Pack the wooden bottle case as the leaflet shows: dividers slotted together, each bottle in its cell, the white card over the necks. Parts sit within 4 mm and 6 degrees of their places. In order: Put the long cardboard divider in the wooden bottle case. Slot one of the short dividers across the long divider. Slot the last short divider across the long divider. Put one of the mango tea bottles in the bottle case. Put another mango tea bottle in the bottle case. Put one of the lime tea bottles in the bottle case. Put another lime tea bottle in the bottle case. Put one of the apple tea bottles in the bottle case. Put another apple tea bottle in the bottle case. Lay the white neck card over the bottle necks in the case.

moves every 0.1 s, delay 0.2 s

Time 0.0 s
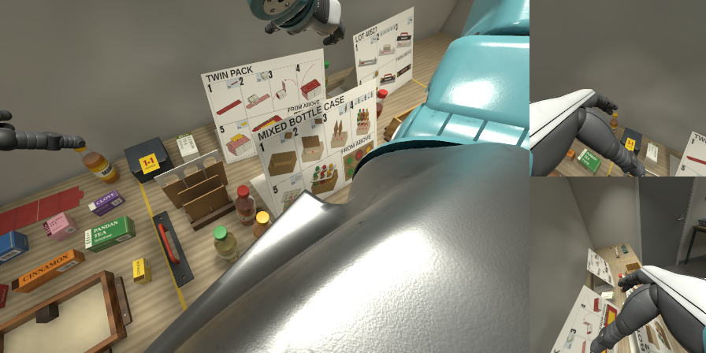C556 R516550370481564574598514513096t515488623i521606624m504606625e564492336 L427550303524564573595501469096t515512623i521394624m504394625e385540217 E453556

hold
E510498
E534494
E567488
E598482
E619478
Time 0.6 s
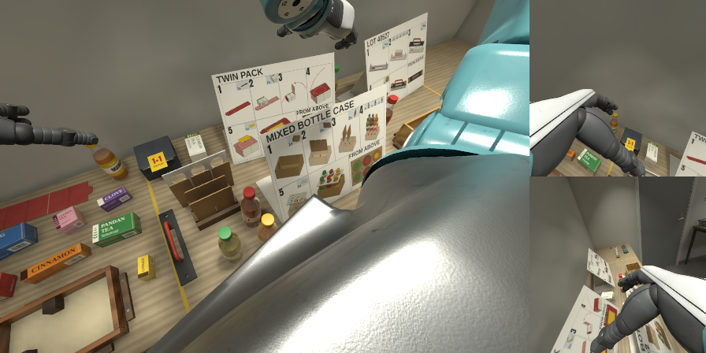C555 R532550367490564576599514501096t515488623i521606624m504606625e576492327 L436550311532564570591501457096t515512623i521394624m504394625e384540230 E460555

E625477
E615479
E589483
E553490
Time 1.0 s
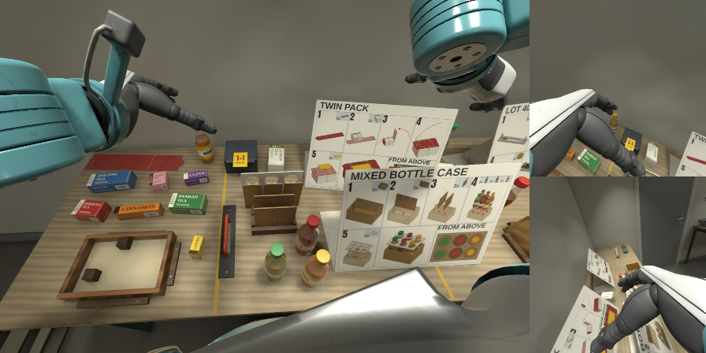C550 R586551339524564573590514458096t515488623i521606624m504606625e608494283 L475551330559564549563501422096t515512623i521394624m504394625e393541280 E486550

hold
hold
hold
hold
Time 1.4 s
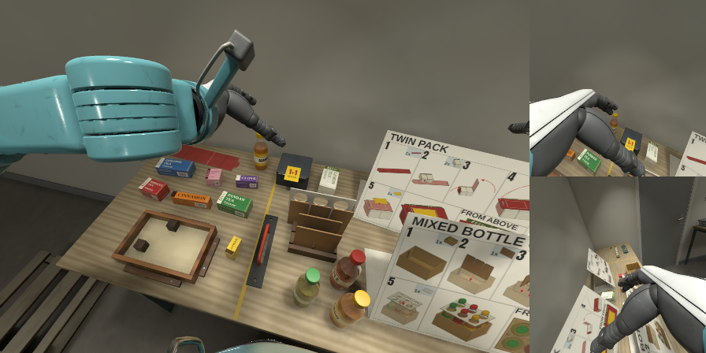C548 R608552314541564565577514438096t515488623i521606624m504606625e616494255 L499552332569564533542501409096t515512623i521394624m504394625e407542304 E500548

hold
hold
hold
hold
Li501500500m501500500
Li502500500m502500500
Li502500500
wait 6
Ri501500500m501500500
Ri502500500m502500500
Ri502500500
hold
hold
hold
hold
hold
R500501500500500501500
R499505499500501504500
R497510497500501508500e503503495
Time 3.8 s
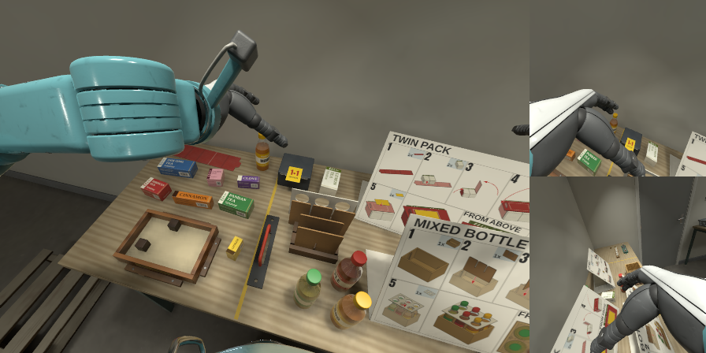C548 R609552314541564565577514437096t515488623i523605624m506606625e616494255 L499552332570564533542501409096t515512623i523395624m506394625e407542304 E500548

R495514496500502512500e505503493
R493518495500502515500e507505491
R489522495500503519500e509508490
R484524494501504524500e511511486
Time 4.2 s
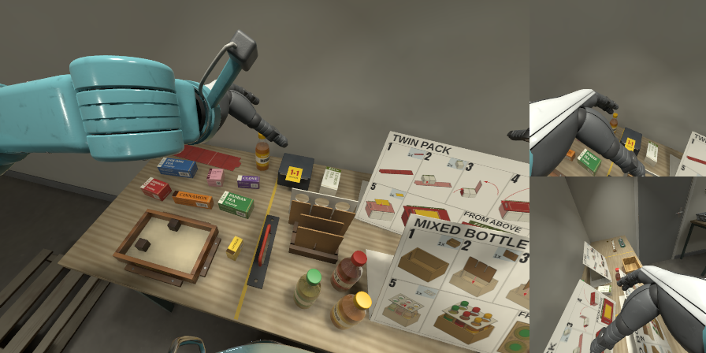C548 R607556313535568564574522436096t515488623i523605624m506606625e618495253 L499552332570564533542501409096t515512623i523395624m506394625e407542304 E500548

R478525494502505529500e512514485
R470524496503505532500e513516484
R462522497503506536500e513519485
R455516500504507540500e514522485
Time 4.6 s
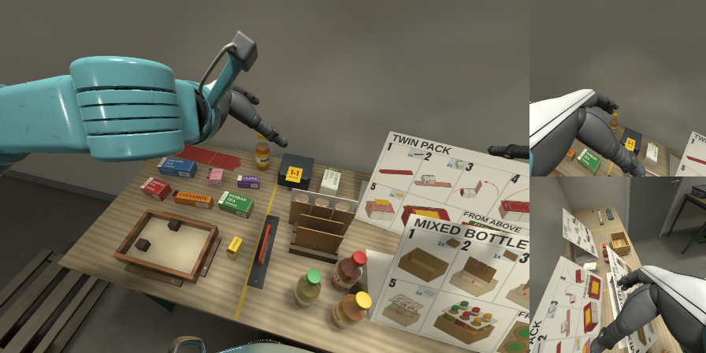C548 R600566310515575564559545433096t515488623i523606624m506606625e622500248 L499552332570564533542501409096t515512623i523395624m506394625e407542304 E500548

R449508504505509543500e515525486
R444498507506510546500e514529488
R442486511507511549500e514533488
R442473516507513552500e513535491
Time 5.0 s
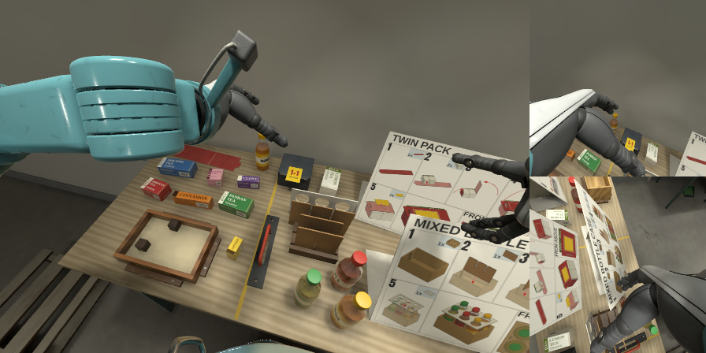C548 R581573311481570569519572433096t515488623i523606624m506606625e628508242 L499552332570564533542501409096t515512623i523395624m506394625e407542304 E500548

R447460520506515554500e511537495
R455450523504516555500e509539500
R465442526502517556500e507541505
R477439528500518556500
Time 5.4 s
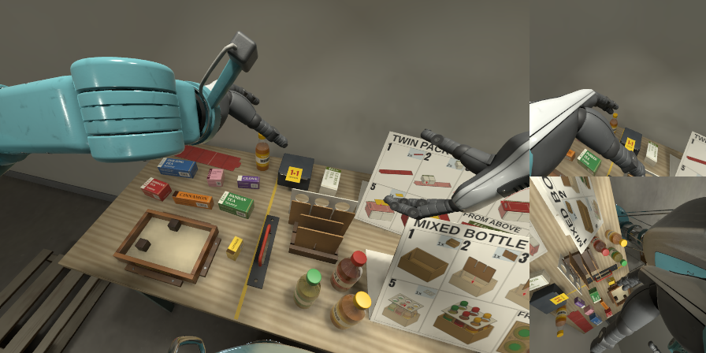C548 R556562317455538581453567442096t515488623i523606624m506606625e633521239 L499552332570564533542501409096t515512623i523395624m506394625e407542304 E500548

R490440531497518555500
R500446533493518553500
R508456534488518551500
R511468535484517548500
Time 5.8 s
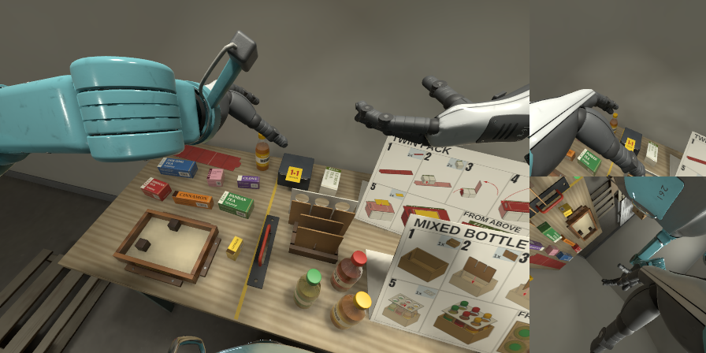C548 R547533330464502593407500464096t515488623i523606624m506606625e635540244 L499552332570564533542501409096t515512623i523395624m506394625e407542304 E500548

R511483534480516543500
R507498533476515538500
R502511530473514533500
R495523525471512528500
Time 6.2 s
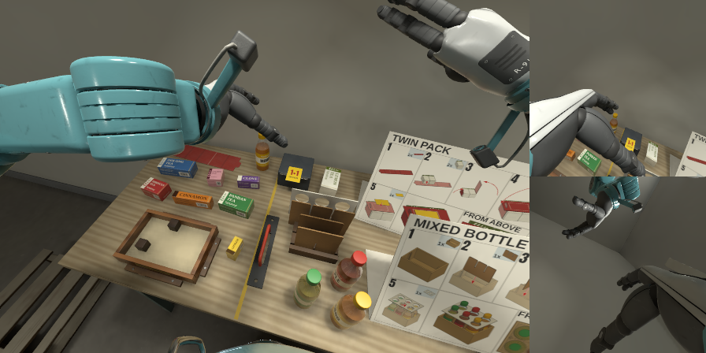C548 R552523344485510598423436495096t515488623i523606624m506606625e632550256 L499552332570564533542501409096t515512623i523395624m506394625e407542304 E500548

R487532518469510522500e482511537
R481537511469508516500e481504536
R478539503469507510500e482499534
R477541496469506504500e482496532
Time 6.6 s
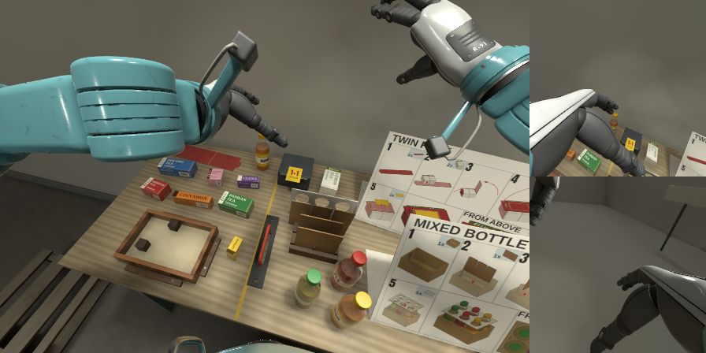C548 R550532353490541591451419532096t515488623i523606624m506606625e627555267 L499552332569564533542501409096t515512623i523395624m506394625e407542304 E500548

R477540489471505499500e480493531
R479537483473505495500e481490529
R483534479476504492500e481489526
R488529478478504490500e482488523
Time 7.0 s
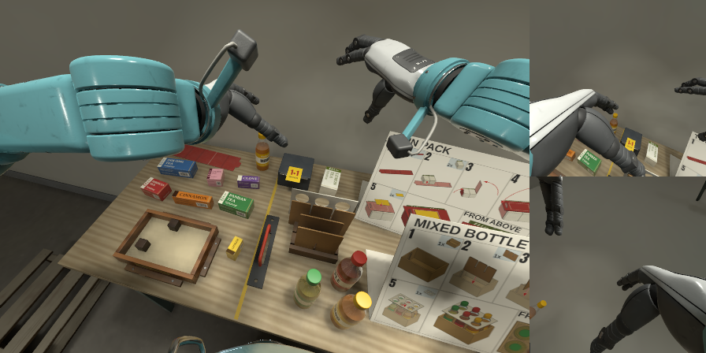C548 R540550351493575566461437568096t515488623i523606624m506606625e619554280 L499552332570564533542501409096t515512623i523395624m506394625e407542304 E500548

R493525477481503489500e483488519
R497520478484503488500e486488516
R499516479487503488500e486490515
R501512482489502489500e487489512
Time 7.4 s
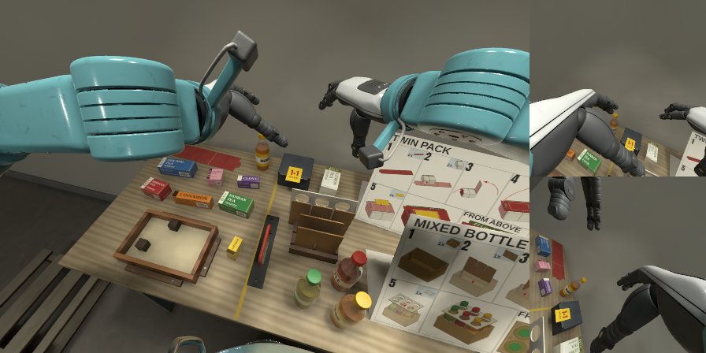C548 R536563341507592539460467585096t515488623i523606624m506606625e611549290 L499552332570564533542501409096t515512623i523395624m506394625e407542304 E500548

R502509485491502491500e490490509
R502506489493501492500
R502504492495501494500
R501502495
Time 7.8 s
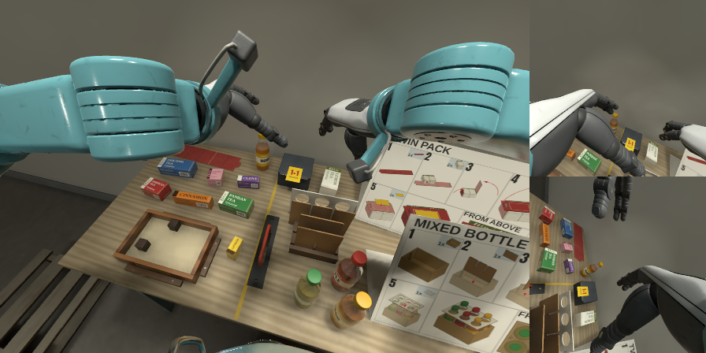C548 R537569332524594522459489591096t515488623i523606624m506606625e606544295 L499552332570564533542501409096t515512623i523395624m506394625e407542304 E500548

R501501498499500499500
hold
hold
hold
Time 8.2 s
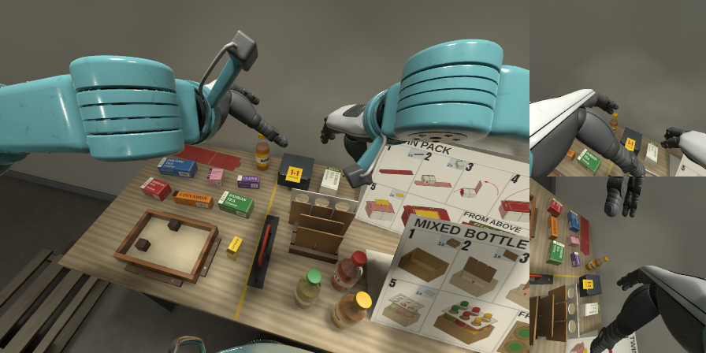C548 R537570330528594519459494591096t515488623i523606624m506606625e605544296 L499552332570564533542501409096t515512623i523395624m506394625e407542304 E500548

R501510503499504504500t500504501i500492501m500495500 L494502500501503504500t500496501i500508501m500505500
R502520505499508508500t500510501i500486501m500489500 L489503500502507508500t500490501i500514501m500511500
R504528507498511511500t500511501i500486500m500488500 L484504500503510511500t500489501i501513500m500512500
R504530508498512513500t500513500i501489500m500488500 L482505500504512512500t500487500i501511500m500512500
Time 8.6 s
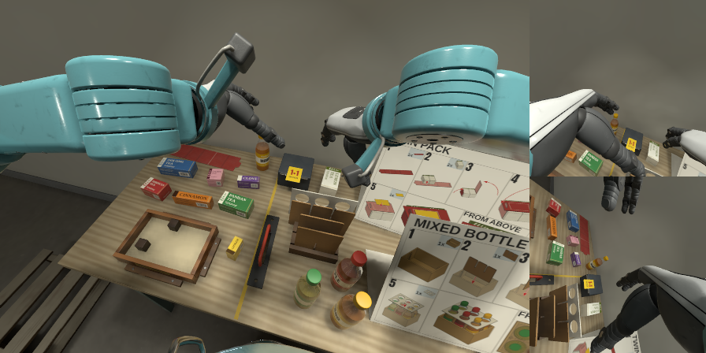C548 R538574331524596516464493593091t515493624i523597626m506601625e606547295 L497553332567567531538505407091t515507624i523403626m506399625e404541303 E500548

R504532509498513513500t500512500i501488500m500488500 L481506500504512513500t500488500i500512500m500512500
R504533509498513513500t500512500i500487500m500488500e508519488 L482506499503512513500t500488500i500513500m500512500
R504533509498513513500t500512500i500488500m501488500e508518487 L482506499503512513500t500488500i500510500m500512500
R504532508498513514500t500511500i500488500m501488500e508518486 L482505500504512513500t500490500i500505500m500506500
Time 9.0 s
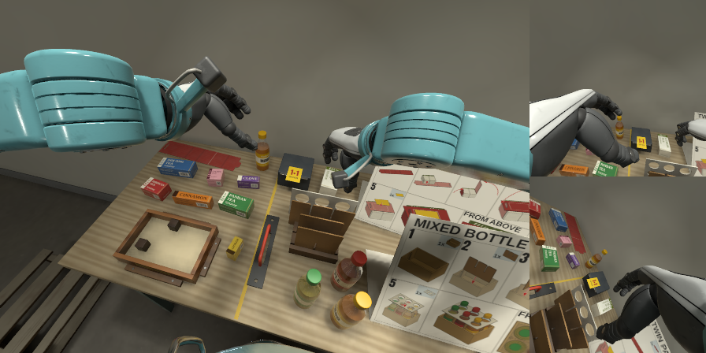C548 R538585334511599511481491598063t515507624i524583625m506587625e609554292 L490555332560576525522514404063t515493624i524417625m506413625e397540298 E500548

R504532508498513514500t500510500i500488500m500488500 L482505500504512513500t500497500i500503500m500505500
R504533508498513513500t500510500i500488500m500488500 L482506500504512513500t500497500i500501500m500504500
R504533508498513513500t500510500i500494500m500488500 L482506500504511513500i500502500m500502500
R504533508498513513500t500511500i500496500m500494500 L482506499504511513500t500489498i499506499m500505498
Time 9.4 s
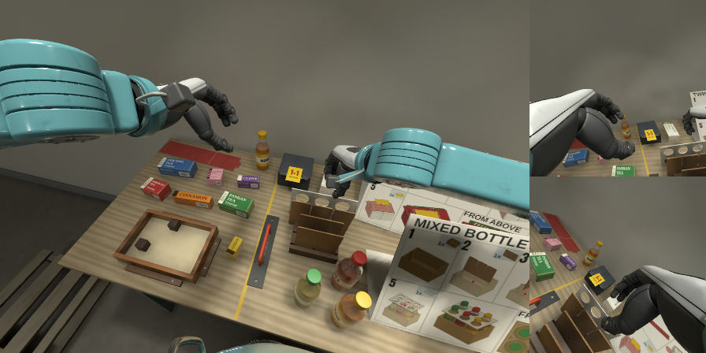C548 R539599337493599507501493600034t515520625i524567626m507571625e612561286 L482558332549585520502521402045t515484625i524425625m506423625e388539292 E500548

R505535508499512513500t500504500m500496500 L482506499503512514500t500498500i500501500m500501500
R504537507499511512500t500505500 L482506499503512514500t500501500i500498500e486494485
R503535504499508508500t500504499i499497499m500496499 L482506499504512513500e488495485
R501529502499505504500t500502500i499500500m500499500 L482506499504512513500e489496486
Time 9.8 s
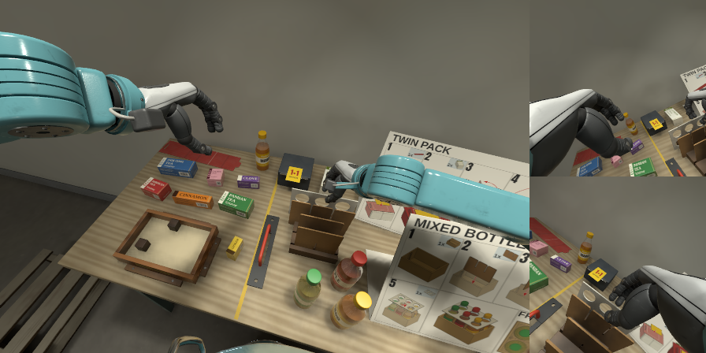C548 R540613341476597507519497598017t515530625i524561626m507563626e613569280 L474561331535592517481525405036t515478624i524428625m506426625e382538285 E500548

R500518500500502502500i500501500 L482506499504512513500
L483505499504512513500
L483506499503512513500
L482507499503511513500
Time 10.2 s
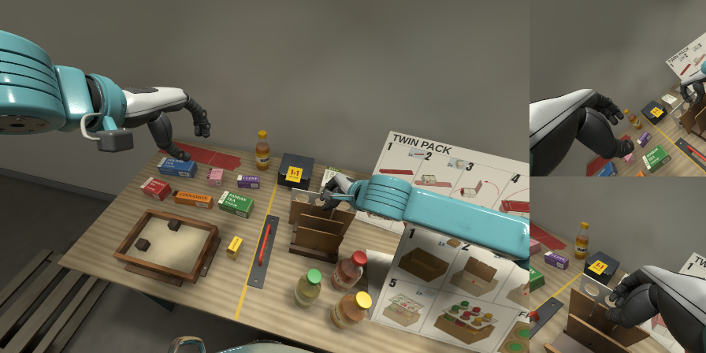C548 R541623341470595508526500597014t515532625i523561625m507561625e613574277 L466563331520596518461525412040t515481624i524425625m506426625e378536279 E500548

L482507499504511513500
L482507499504512514500
L482506498504512514500
L482507498503512513500
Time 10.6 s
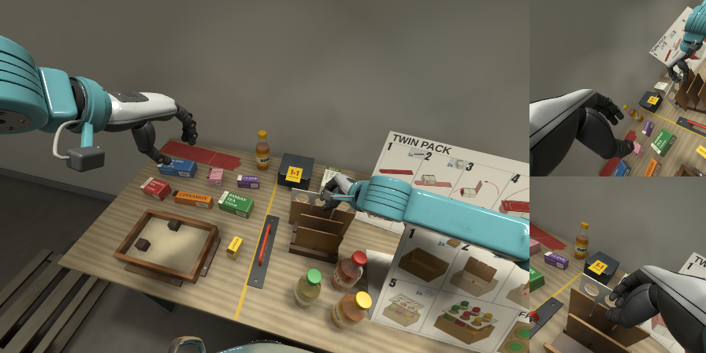C548 R541623341470595508526500597014t515532625i524562625m507561626e613575277 L457566330503598522440519422040t515481624i524425625m506426625e374536274 E500548

L483507498503512513500
L483507499503511513500
L486505499503509510500
L490504499502507507500
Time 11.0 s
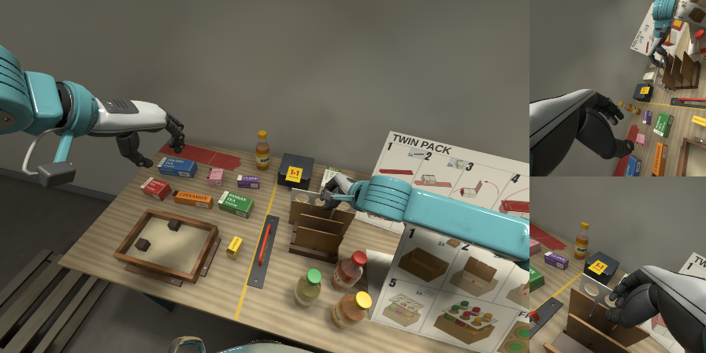C548 R541623341470595508526500597014t515532625i524562625m507561626e613575277 L449569330489596527425510434040t515481624i524425625m506426625e372536270 E500548

L495502499501504504500
hold
hold
hold
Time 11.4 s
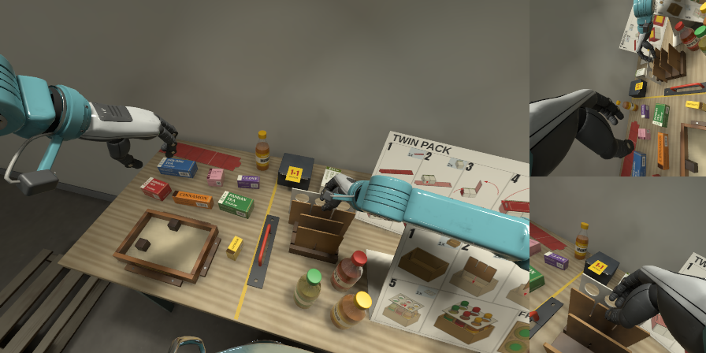C548 R541623341470595508526500597014t515532625i524562625m507561626e613575277 L446570330484594530420506440040t515481624i524425625m506426625e371536268 E500548

R499507501
R498514502
R499519501499499500500e497504500
R500517500
R501511500500500500500
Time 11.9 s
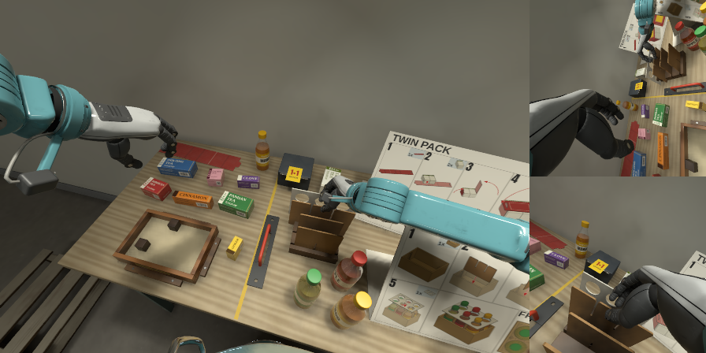C548 R540626342470595508526500597014t515532625i524562625m507561626e612576277 L446570330484594530421506439040t515481624i524425625m506426625e371536268 E500548

R500504500
hold
hold
Rt500506500i500495500m500494500
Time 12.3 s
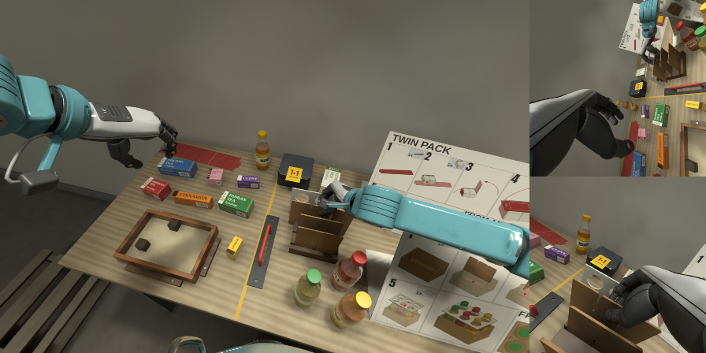C548 R540631342470595507525500597014t515532625i524562625m507561626e611577276 L446570330484594530421506439040t515481624i524425625m506426625e371536268 E500548

hold
Rt500506500i500495500m500494500
Rt500506500i500495500m500494500
Rt500505500i500495500
Rt500503499i500497500m500498499
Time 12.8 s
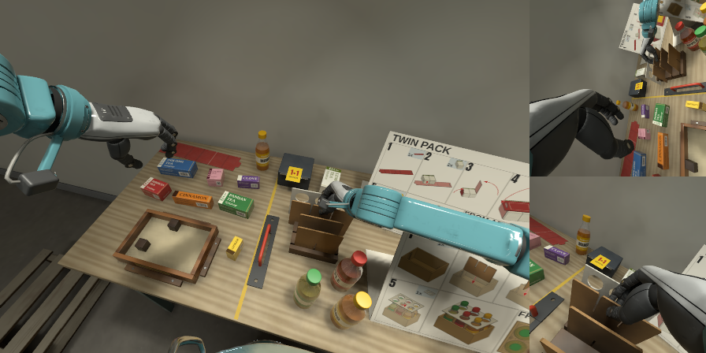C548 R540631342470595508525500597004t515537625i524557626m507555626e611577276 L446570330484594530421506439040t515481624i524425625m506426625e371536268 E500548

Rt500507498i499499499m499497498
Rt501511496i499497498m499495497
Rt501512496i499496498m499494497
hold
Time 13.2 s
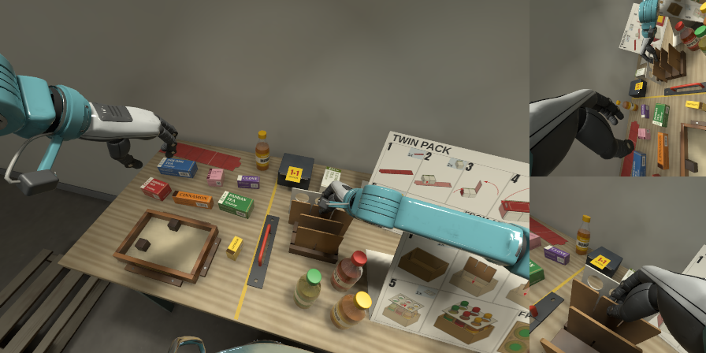C548 R540630342470595508525500597000t515539625i524554626m507554626e612577276 L446570330484594530421506439040t515481624i524425625m506426625e371536268 E500548

R500493500
R500479500
R500466500
R500459500
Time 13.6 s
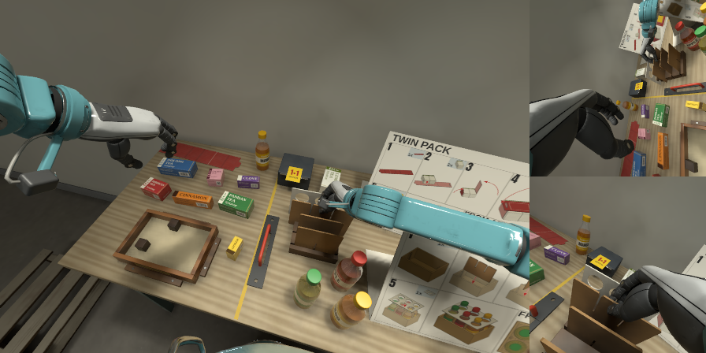C548 R540630342470595508525500597000t515540625i524554625m506553626e612577276 L446570330484594530421506439040t515481624i524425625m506426625e371536268 E500548

R501454500e505480508
R502451499500499500500e506476508
R505449497500497500500
R509449495500495500500
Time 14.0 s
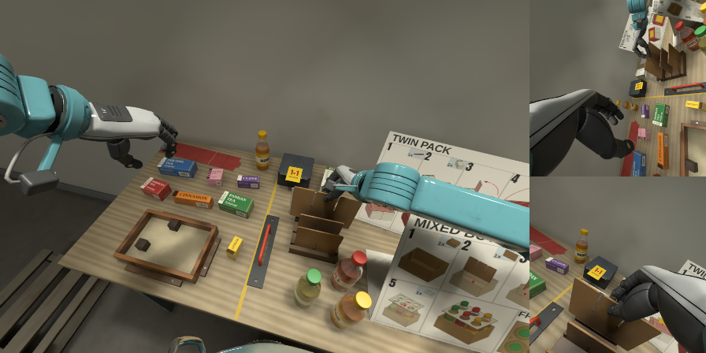C548 R541614342470595508525500597000t515540625i524554625m506553626e614571279 L446570330484594530421506439040t515481624i524425625m506426625e371536268 E500548

R512449495500493500500
R513450494499492500500
R513450494499492500500
R514450494500493500500
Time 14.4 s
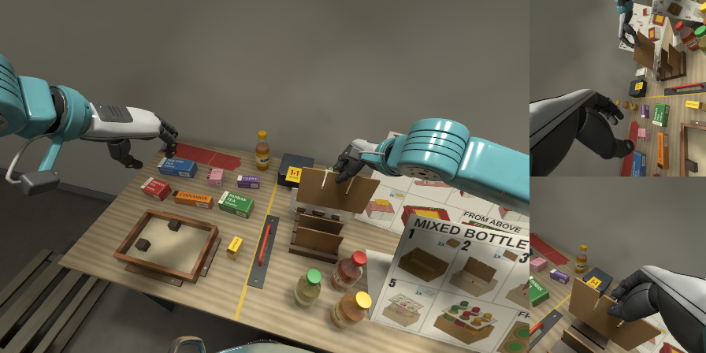C548 R544593340470595506519499598000t515540625i524554625m506553626e618560279 L446570330484594530421506439040t515481624i524425625m506426625e371536268 E500548

R514450494500493500500
R514450493500493500500
R512455494500493500500e505479496
R510464496500494500500e503482497
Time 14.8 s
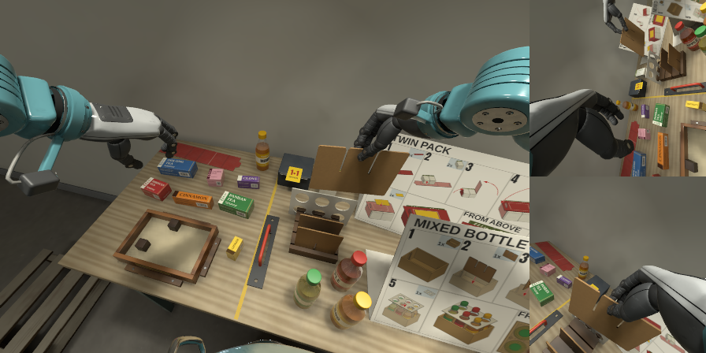C548 R550569337470595502507500600000t515540625i524554625m506553626e623548276 L446570330484594530421506439040t515481624i524425625m506426625e371536268 E500548

R506476498
R503489499
R501498499499499500500
hold
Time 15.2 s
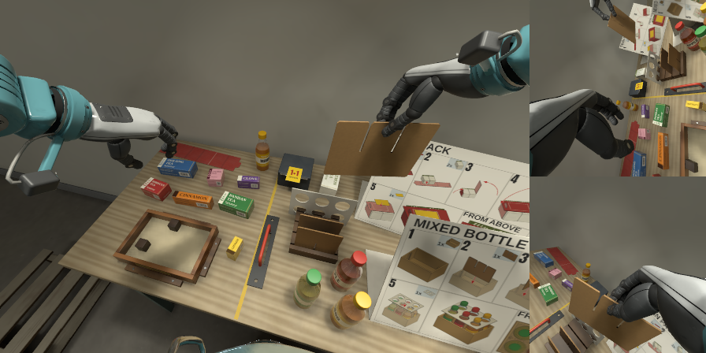C548 R554557335469595501501500600000t515540625i524554625m506553626e624544275 L446570330484594530421506439040t515481624i524425625m506426625e371536268 E500548

R500500500500500500500
hold
B499497499
B498491497
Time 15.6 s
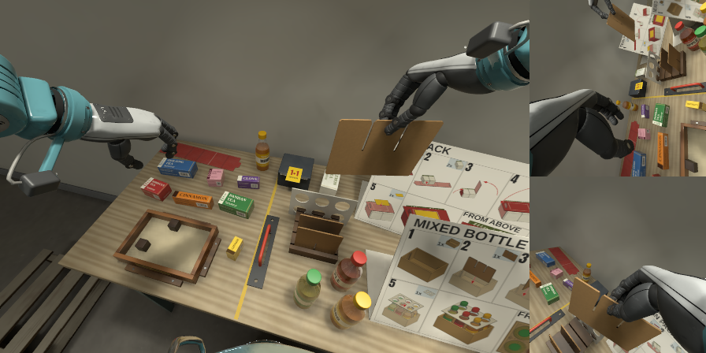C548 R554556335470595500500500600000t515540625i524554625m506553626e624544275 L446570330484594530421506439040t515481624i524425625m506426625e371536268 E500548

R501501500 B497484495
B496477492
B494471490
B492465489
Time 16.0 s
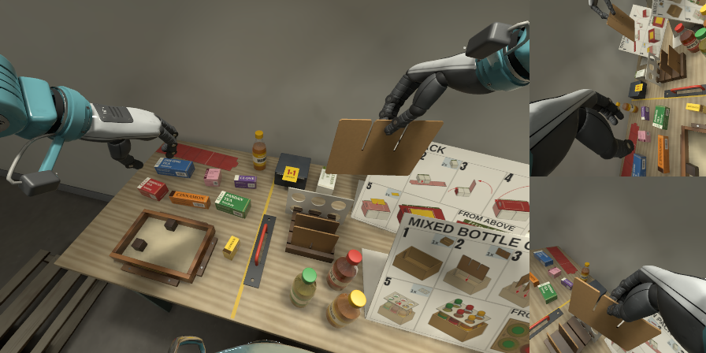C548 R554556335470595500500500600000t515540625i524554625m506553626e625544275 L446571330484594530421506440040t515481624i524425625m506426625e372536268 E500548

B491460487
B490455485
B489450483
B489445482
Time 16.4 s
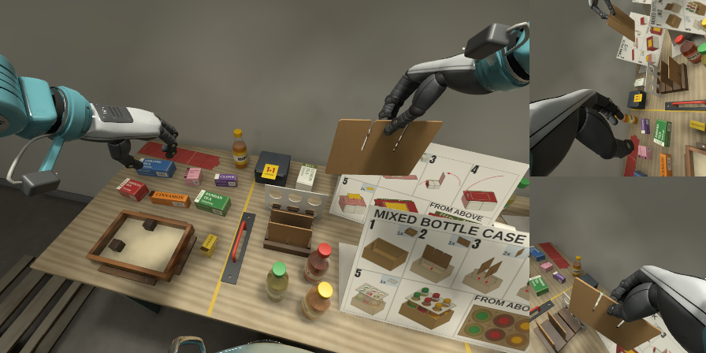C548 R554556335470595500500500600000t515540625i524554625m506553626e624544275 L446571330484594530421506439040t515481624i524425625m506426625e371536268 E500548

B488442480
L501500500 B486438479
B485435478
B485433478
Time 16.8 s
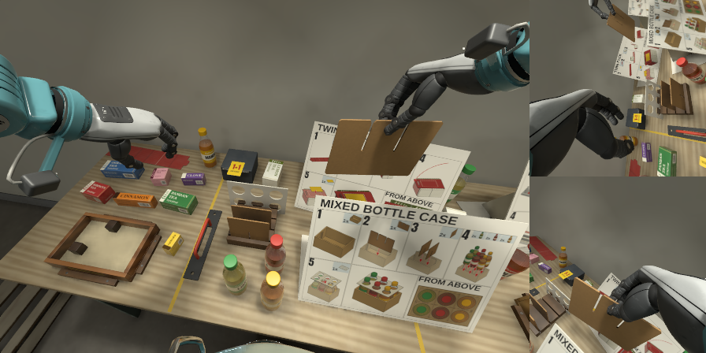C548 R554556335470595500500500600000t515540625i524554625m506553626e628544273 L446571330484594530421506439040t515481624i524425625m506426625e375536268 E500548

B485431477
B484430476
B484429476
B484429477
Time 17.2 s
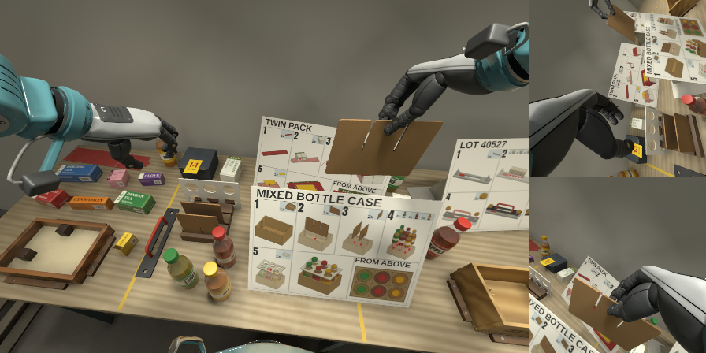C548 R554556335470595500500500600000t515540625i524554625m506553626e624544275 L446571330484594530421506439040t515481624i524425625m506426625e371536268 E500548

B485430477
B485431477
B485433477
B485435478
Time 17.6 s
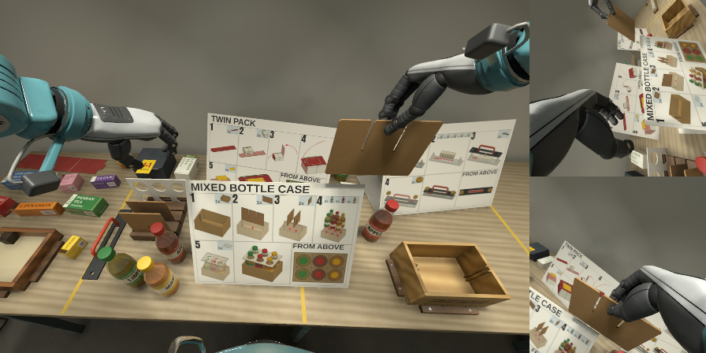C548 R554556335469595500500500600000t515540625i524554625m506553626e624544275 L446570330484594530421506439040t515481624i524425625m506426625e371536268 E500548

B486438479
B487442481
B488446482
B489450483
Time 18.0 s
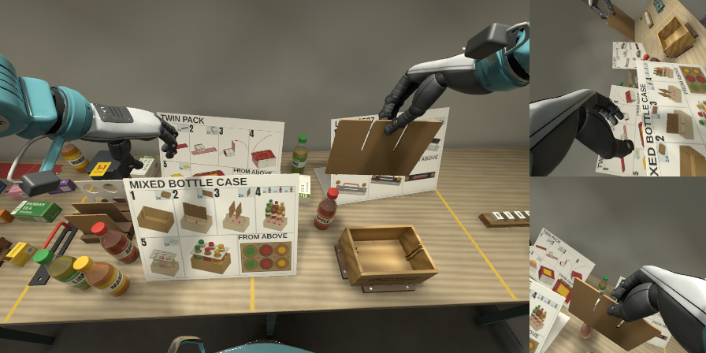C548 R554556335469595500500500600000t515540625i524554625m506553626e624544275 L446570330484594530421506439040t515481624i524425625m506426625e371536268 E500548

B491455485
B492460487
B493466488
B494472490
